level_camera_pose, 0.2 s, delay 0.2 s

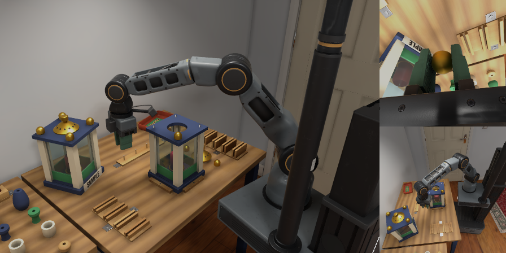R -201 555 904, -1 100 -1, 59 0 -81, 24. Base. Camera 1516, 1 48 88, 100 -2 0
R450639476499600499559500419024 B500500500

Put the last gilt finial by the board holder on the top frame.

R459622482499600499600501498000
